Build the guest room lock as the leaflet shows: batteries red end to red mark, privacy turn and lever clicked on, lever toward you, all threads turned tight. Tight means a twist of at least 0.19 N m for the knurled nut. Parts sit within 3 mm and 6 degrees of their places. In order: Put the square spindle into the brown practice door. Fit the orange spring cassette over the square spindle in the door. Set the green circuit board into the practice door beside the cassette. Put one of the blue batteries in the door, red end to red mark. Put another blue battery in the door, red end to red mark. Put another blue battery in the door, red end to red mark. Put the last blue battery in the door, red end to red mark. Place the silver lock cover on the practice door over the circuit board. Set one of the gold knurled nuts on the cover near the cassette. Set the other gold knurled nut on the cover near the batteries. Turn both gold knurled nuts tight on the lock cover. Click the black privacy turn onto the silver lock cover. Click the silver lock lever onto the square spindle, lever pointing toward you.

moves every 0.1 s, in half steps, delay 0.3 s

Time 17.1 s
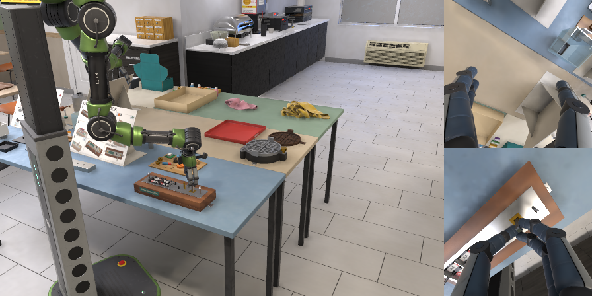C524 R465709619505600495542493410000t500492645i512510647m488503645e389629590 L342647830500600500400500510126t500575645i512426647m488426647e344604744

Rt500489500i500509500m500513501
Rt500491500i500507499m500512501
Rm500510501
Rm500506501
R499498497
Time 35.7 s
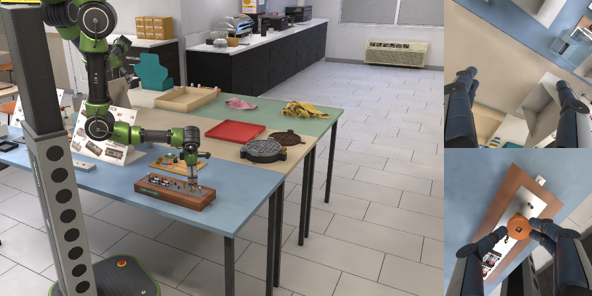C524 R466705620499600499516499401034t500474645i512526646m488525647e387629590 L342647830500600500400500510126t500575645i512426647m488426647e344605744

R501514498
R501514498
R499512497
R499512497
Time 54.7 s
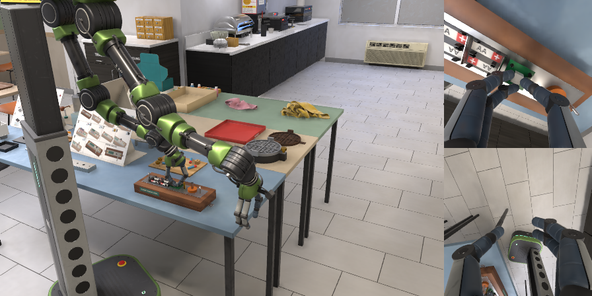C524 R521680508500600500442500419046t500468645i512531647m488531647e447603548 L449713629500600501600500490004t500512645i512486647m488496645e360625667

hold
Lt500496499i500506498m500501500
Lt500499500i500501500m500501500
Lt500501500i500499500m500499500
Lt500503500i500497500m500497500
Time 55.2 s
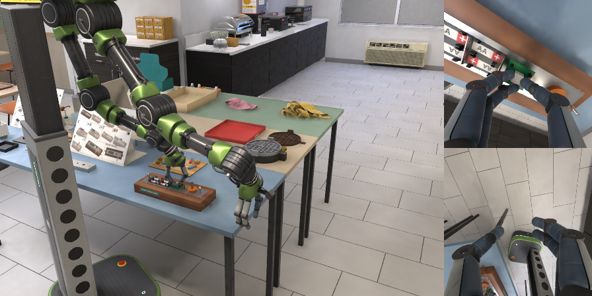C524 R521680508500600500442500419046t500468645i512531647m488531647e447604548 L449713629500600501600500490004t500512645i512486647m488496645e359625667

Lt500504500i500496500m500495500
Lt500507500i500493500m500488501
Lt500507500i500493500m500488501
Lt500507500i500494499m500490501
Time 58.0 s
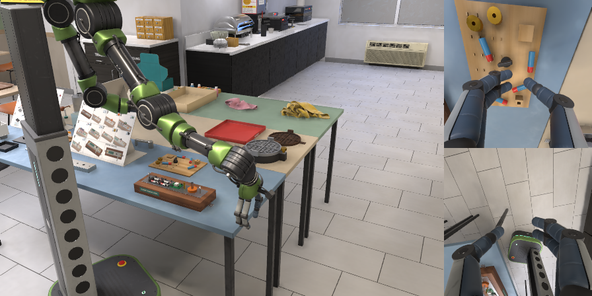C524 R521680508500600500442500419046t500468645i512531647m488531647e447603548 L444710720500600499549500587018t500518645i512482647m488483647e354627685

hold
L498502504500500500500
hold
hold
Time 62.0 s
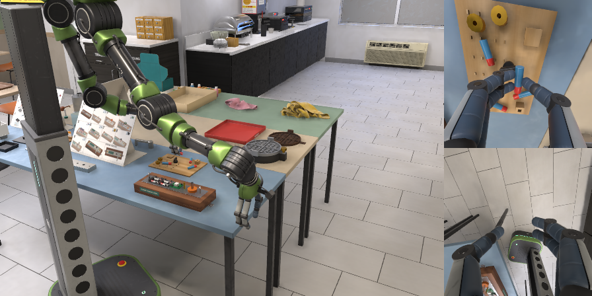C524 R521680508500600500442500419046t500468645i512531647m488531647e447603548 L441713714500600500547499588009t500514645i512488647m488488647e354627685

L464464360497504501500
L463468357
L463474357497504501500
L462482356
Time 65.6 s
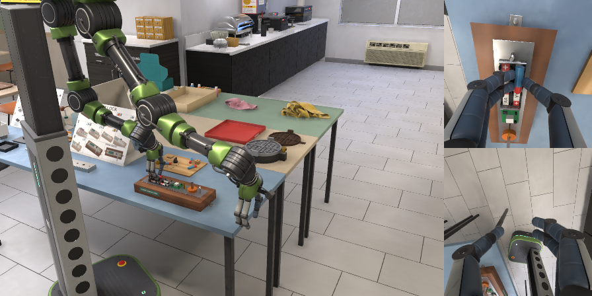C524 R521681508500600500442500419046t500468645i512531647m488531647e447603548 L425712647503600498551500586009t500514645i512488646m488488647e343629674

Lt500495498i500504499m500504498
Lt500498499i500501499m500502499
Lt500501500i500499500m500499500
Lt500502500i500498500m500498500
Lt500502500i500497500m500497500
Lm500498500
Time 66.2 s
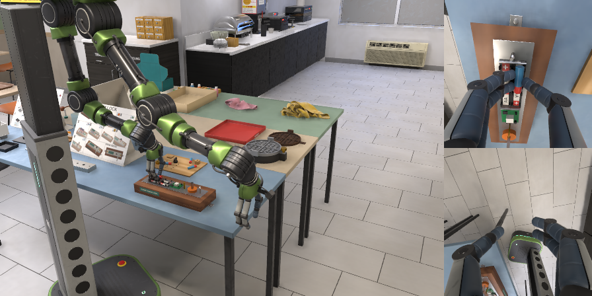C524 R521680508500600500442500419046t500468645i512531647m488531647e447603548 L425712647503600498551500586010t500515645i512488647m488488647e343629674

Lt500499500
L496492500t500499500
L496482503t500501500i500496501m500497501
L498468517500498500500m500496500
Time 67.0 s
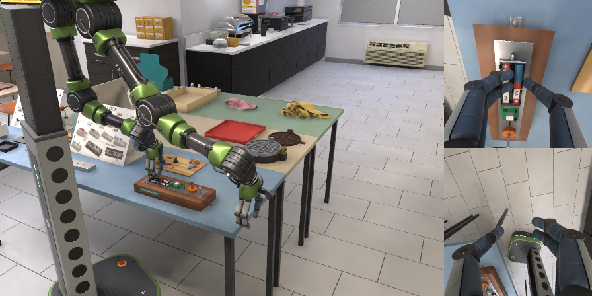C524 R521681508500600500442500419046t500468645i512531647m488531647e447603548 L425710647503600498551500586015t500517645i512484647m488485647e342629675

L507496643501476503500
L507506648501472503500
L507512648502472501500
L507522643504474502500
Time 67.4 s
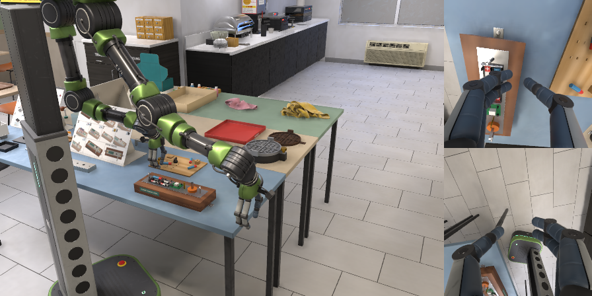C524 R521680508500600500442500419046t500468645i512531647m488531647e447603548 L426704663502600498545500589018t500518645i512483647m488483647e338630679

L506528636504476502500
L504536615502482501500
L502538591502486501500
L501534559
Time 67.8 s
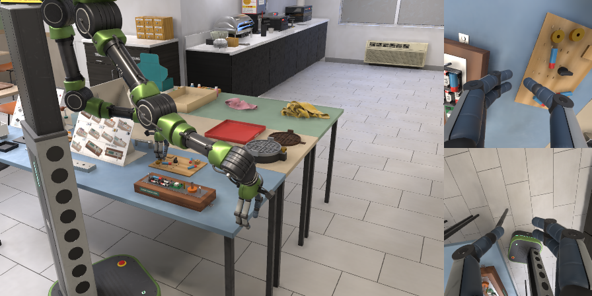C524 R521680508500600500442500419046t500468645i512531647m488531647e447603548 L427706688501600499530501595018t500518645i512483647m488483647e338630680

L501526532
L500516513
L499508506
L498504504
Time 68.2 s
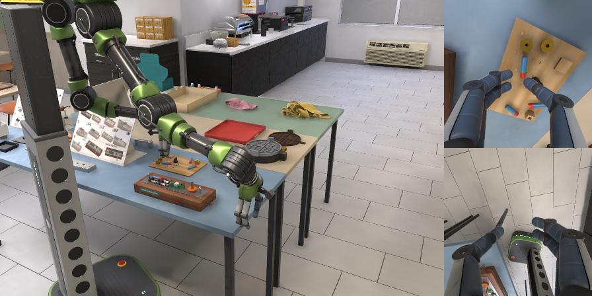C524 R521680508500600500442500419046t500468645i512531647m488531647e447603548 L428712705500600499521501598018t500518645i512483647m488483647e342629681

hold
hold
hold
hold
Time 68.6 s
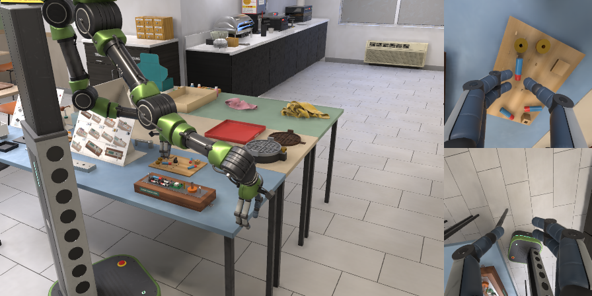C524 R521680508500600500442500419046t500468645i512531647m488531647e447603548 L428714706500600499521501598018t500518645i512483647m488483647e344629682

L500504500t500502500i500498500m500499500
L500512500
L501524503501500498500
L501534503
L499538502
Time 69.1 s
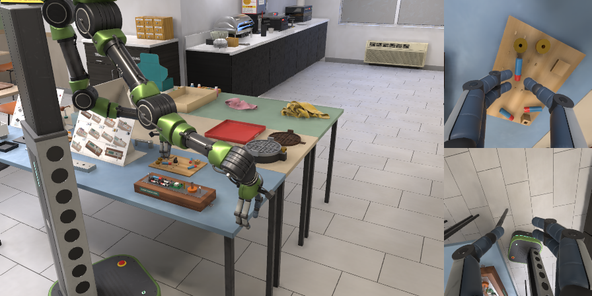C524 R521680508500600500442500419046t500468645i512531647m488531647e447603548 L429715707500600500521500598019t500519645i512482647m488482647e344629682

L497536501
L497528501
L498520499
L498512499
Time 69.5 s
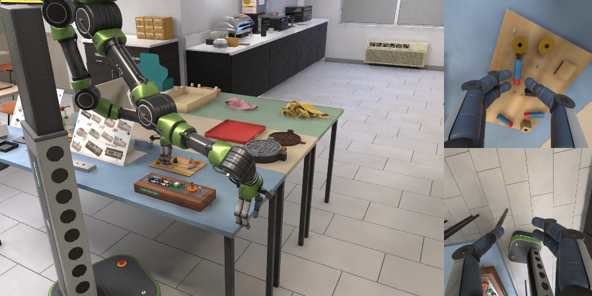C524 R521680508500600500442500419046t500468645i512531647m488531647e447603548 L429721707500600500521500598021t500520645i512481647m488482647e346629682

hold
hold
Lt500496500i500505500m500505500
Lt500495500m500506500
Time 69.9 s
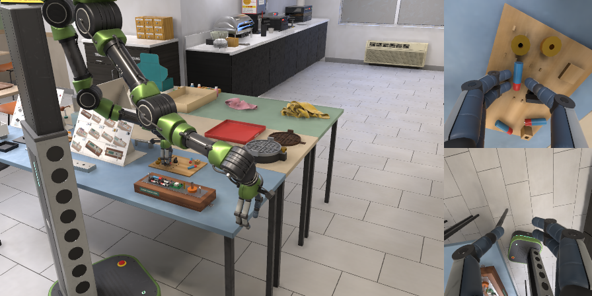C524 R521680508500600500442500419046t500468645i512531647m488531647e447603548 L429724707500600500521500598021t500520645i512481647m488482647e349629682

Li500506500
Lt500495500i500506500m500506500
Lt500495500i500506500m500501500
Lt500498500i500501499m500500499
Lt500497498i500503498m500504498
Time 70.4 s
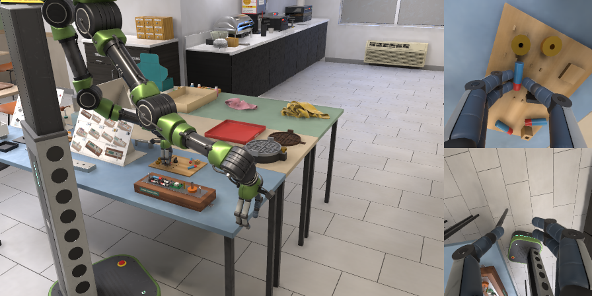C524 R521680508500600500442500419046t500468645i512531647m488531647e447603548 L429724707500600500521500598013t500516645i512485647m488485647e349628682

Lt500494497i500506497m500508497
hold
Lm500507498
hold
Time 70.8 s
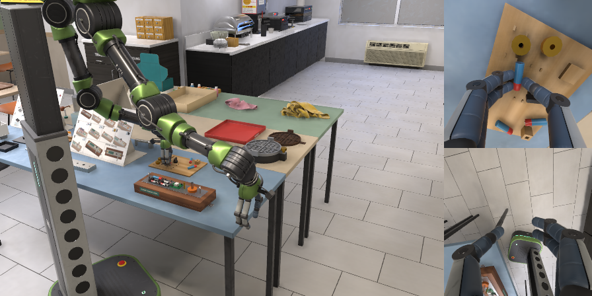C524 R521680508500600500442500419046t500468645i512531647m488531647e447603548 L429724707500600500521500598011t500514646i512486647m488486647e349628682

hold
L497490501
L496478498500498500500
L496462487500486500500
L492448467500470500500
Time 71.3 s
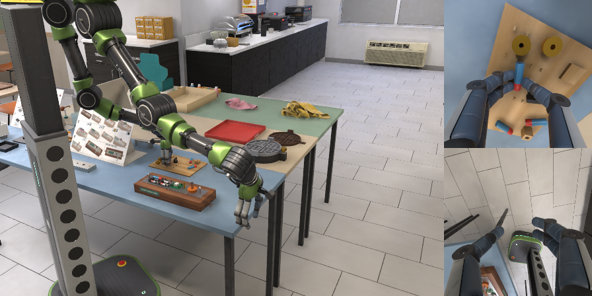C524 R521680508500600500442500419046t500468645i512531647m488531647e447603548 L429724707500600500521500598009t500514645i512487646m488487647e349628682

L491442444500442500500
L488442426500418500500
L489448418500398500500
L487456417498388499500
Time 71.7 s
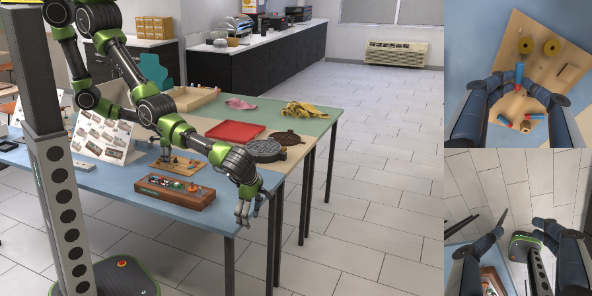C524 R521680508500600500442500419046t500468645i512531647m488531647e447603548 L429719705500600500514500599009t500514645i512487646m488487647e347629682

L486462418495388493500
L484466422489390483500
L482470426482394473500
L480474429477394466500
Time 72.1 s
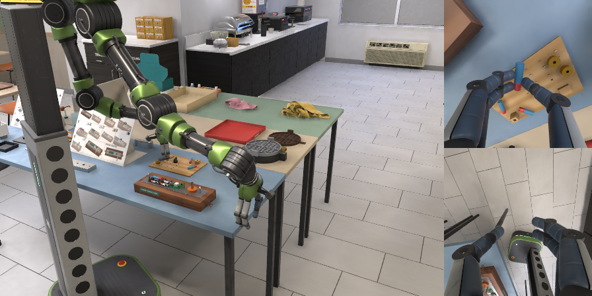C524 R521681508500600500442500419046t500468645i512531647m488531647e447603548 L427710691502600501461500592009t500514645i512487646m488487647e350628680

L482478434475392469500
L484482435475388478500
L488484435474386493500
L489484434473386509500
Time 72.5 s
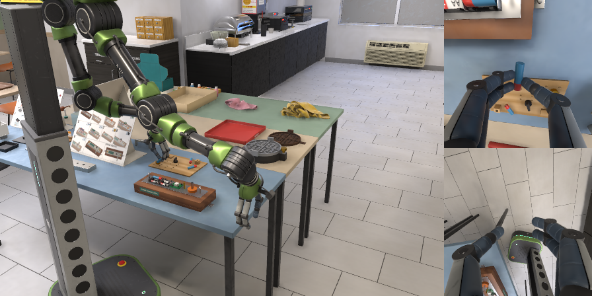C524 R521681508500600500442500419046t500468645i512531647m488531647e447604548 L425705678517599498415516551009t500514645i512487646m488487647e346629679

L492486428476388524500
L491488421481392537500
L490496411486398540500
L488504406489404535500
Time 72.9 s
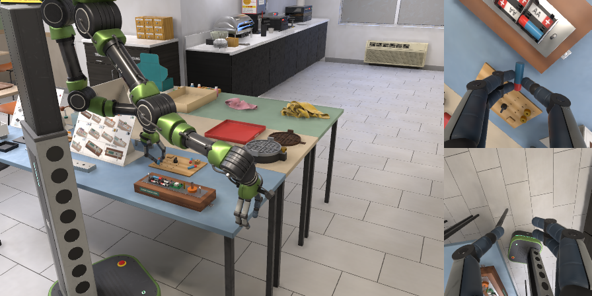C524 R521680508500600500442500419046t500468645i512531647m488531647e447603548 L423702667526597500404526486009t500514645i512487646m488487647e341630680

L486520414493416523500
L488534428494432511500
L490536454498456504500
L492530476
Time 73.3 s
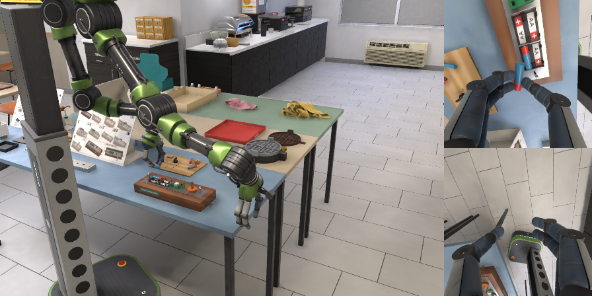C524 R521681508500600500442500419046t500468645i512531647m488531647e447603548 L422701653505600502428505431009t500514645i512487646m488487647e348629678

L496518491498492499500
L499510497
L498506499
hold
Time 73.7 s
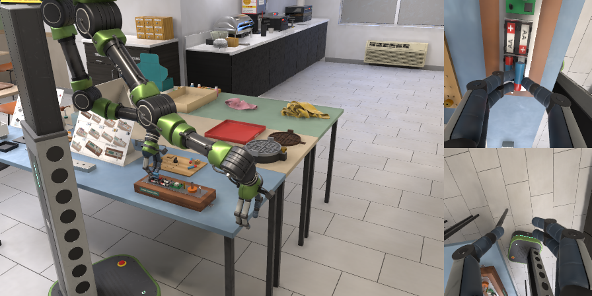C524 R521680508500600500442500419046t500468645i512531647m488531647e447604548 L420707643500600501452501413009t500514645i512487646m488487647e347629677

hold
hold
hold
hold
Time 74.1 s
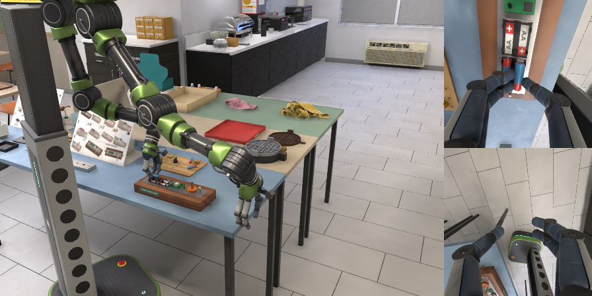C524 R521681508500600500442500419046t500468645i512531647m488531647e447603548 L420708643500600500452500412009t500514645i512487646m488487647e348629677

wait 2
L498502499503504504500
L498506499502504505500
L500510500502504505500
L500512500
L500510500
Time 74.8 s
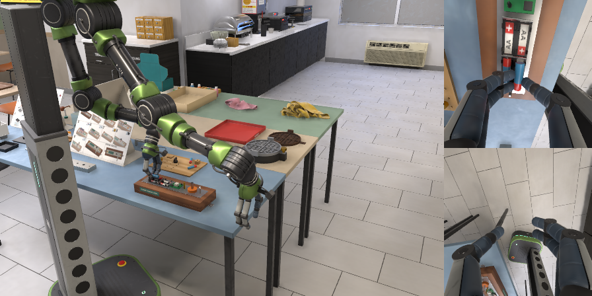C524 R521680508500600500442500419046t500468645i512531647m488531647e447603548 L420709643499600501452500412009t500514645i512487646m488487647e348629677

L496510500
L496508500
L497508501
L497506501
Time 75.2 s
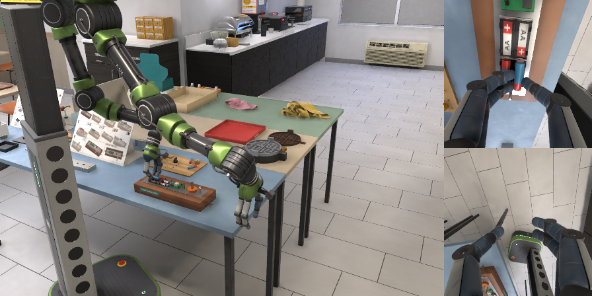C524 R521681508500600500442500419046t500468645i512531647m488531647e447603548 L421710643497600501451500413009t500514645i512487646m488487647e351628676

L497506501
L497508501
L497498501i500504499m500504499
hold
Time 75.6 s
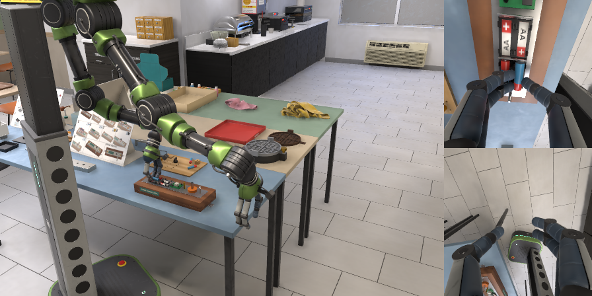C524 R521680508500600500442500419046t500468645i512531647m488531647e447603548 L420712643497600501450500413009t500514645i512488646m488488646e351628676

hold
hold
hold
hold
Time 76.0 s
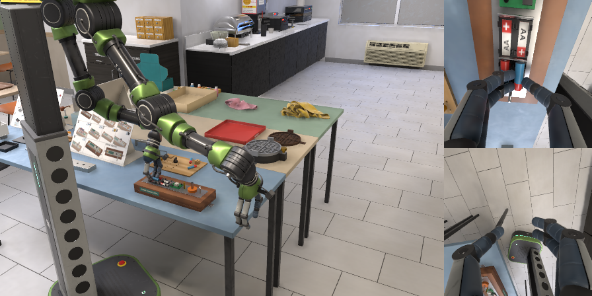C524 R521681508500600500442500419046t500468645i512531647m488531647e447603548 L420712643497600502450500413009t500514645i512488647m488488646e351628676

Lt500495498i500503499m500503499
Lt500498500i500501500m500501500
Lt500501500i500499500m500499500
Lt500502500i500498500m500498500
Lt500502500i500498500m500497500
Li500498500
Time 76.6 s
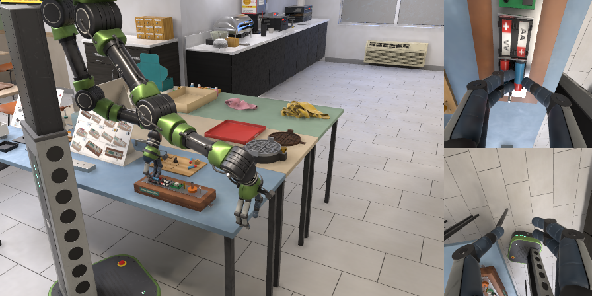C524 R521680508500600500442500419046t500468645i512531647m488531647e447603548 L420712643497600501450500413010t500515646i512487647m488488647e351628676

hold
L497490501i500498500
L498480504t500501499i500496500m500496500
L507468517501494498500
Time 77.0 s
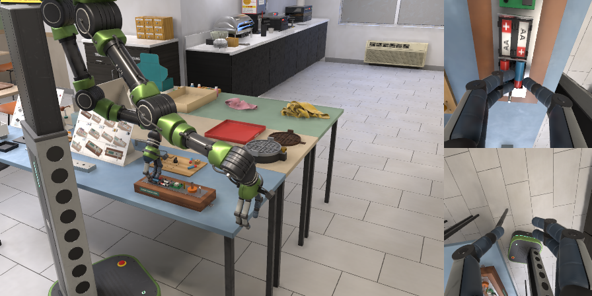C524 R521680508500600500442500419046t500468645i512531647m488531647e447603548 L420712643497600501450500413013t500517646i512486646m488487646e351628676

L517460536501482498500t500501500i500498500
L533464567500460500500
L548472595498438499500
L558482613499416497500
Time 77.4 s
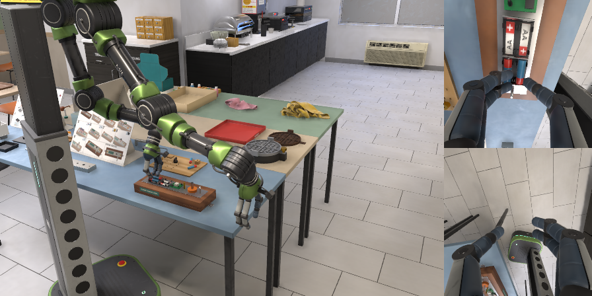C524 R521681508500600500442500419046t500468645i512531647m488531647e447603548 L421708644497600502452500412017t500517645i512483646m488483646e350628677

L563490622501400498500
L561496622501390498500
L558500618501386498500
L558504615502384496500
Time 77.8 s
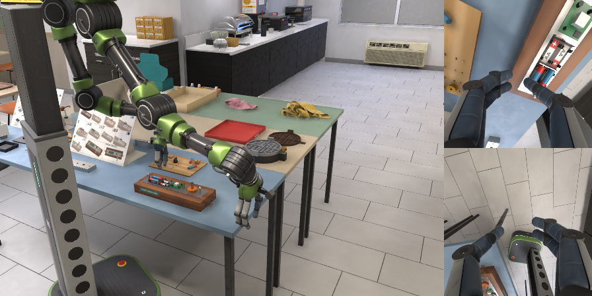C524 R521680508500600500442500419046t500468645i512531647m488531647e447603548 L428704657497600500481500402018t500518646i512483646m488483646e349628680

L557508613502384496500
L559512616504384497500
L560514619504386497500
L562518620504394497500
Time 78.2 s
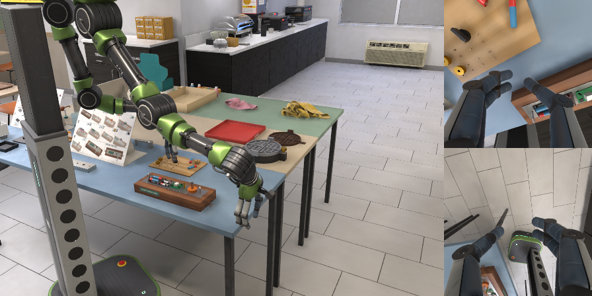C524 R521680508500600500442500419046t500468645i512531647m488531647e447603548 L439704678498600499545500411018t500518646i512483646m488483646e349628683

L560524614504406497500
L554528600504428497500
L543530578504448497500
L527528552504470497500
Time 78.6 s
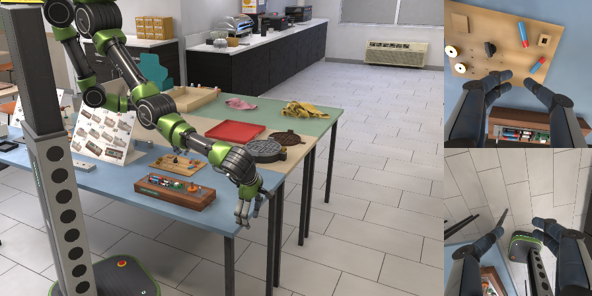C524 R521680508500600500442500419046t500468645i512531647m488531647e447603548 L451707700499600499593501465018t500518646i512483646m488483646e353627686

L512522529
L504514513
L499508506
hold
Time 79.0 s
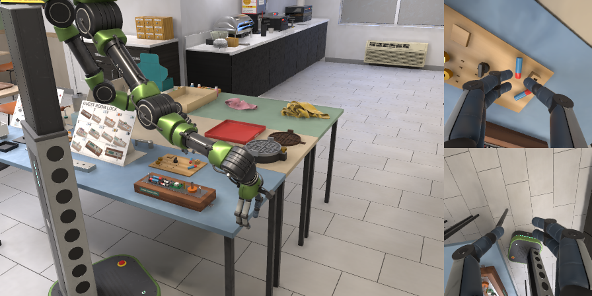C524 R521681508500600500442500419046t500468645i512531647m488531647e447603548 L458712713500600499600500493018t500518646i512483646m488483646e363624690

hold
hold
hold
hold
L496506498
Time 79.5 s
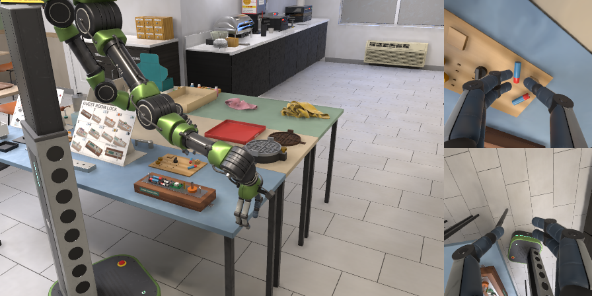C524 R521680508500600500442500419046t500468645i512531647m488531647e447603548 L458714714500600500600500494018t500518646i512483646m488483646e365623691

L496512498
L495526497
L496536498
L495542497
L496536500
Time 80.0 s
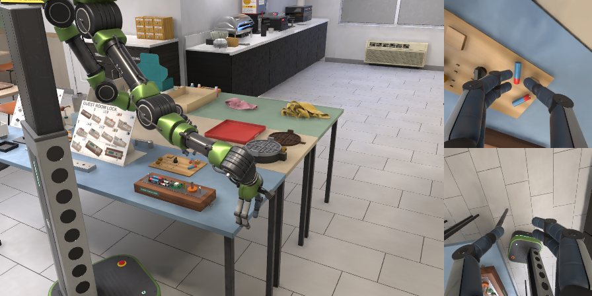C524 R521680508500600500442500419046t500468645i512531647m488531647e447603548 L458715714500600500600500494018t500518646i512483646m488483646e365623691

L497528501
L497520501
hold
hold
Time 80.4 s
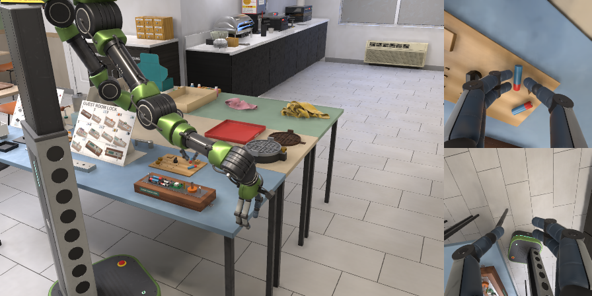C524 R521680508500600500442500419046t500468645i512531647m488531647e447603548 L458722714500600500600500494018t500518646i512483646m488483646e369622692

L496500500
Lt500496500i500504500m500503500
Lt500495500i500505500m500504500
Lt500495500
Lt500495500i500505500m500504500
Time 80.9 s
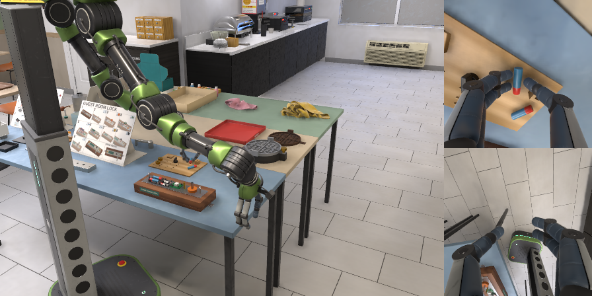C524 R521680508500600500442500419046t500468645i512531647m488531647e447603548 L458724714500600500600500494018t500518646i512483646m488483646e371621693

L498500499t500499500i500500499m500501500
Lt500496498i500503499m500502499
Lt500493497i500505498m500504498
L497500501i500506498
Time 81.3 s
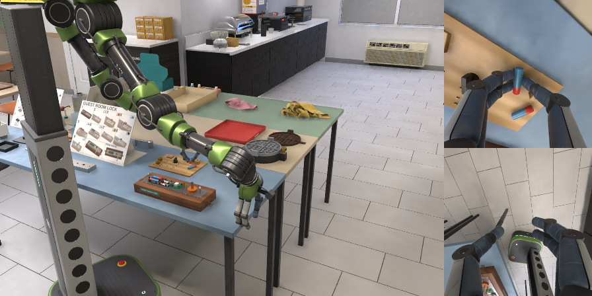C524 R521680508500600500442500419046t500468645i512531647m488531647e447603548 L458724714500600500600500494011t500514646i512486647m488486646e371621693

Lm500505499
hold
hold
L497490501
